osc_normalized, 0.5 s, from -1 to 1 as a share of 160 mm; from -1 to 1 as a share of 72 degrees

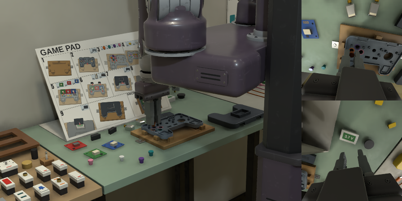R 434 -344 65, 0 0 -100, 32 -95 0, 32. L 308 -37 57, 0 -1 -100, -23 -97 0, 13. Base. Camera -493 962 546, 60 -74 -32, -78 -62 -4

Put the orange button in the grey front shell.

[0.563, -0.212, -0.043, 0.027, -0.188, -0.269, 0.32, 0.000, 0.000, 0.000, 0.000, 0.000, 0.000, 0.82, 0.000, 0.000, 0.000]
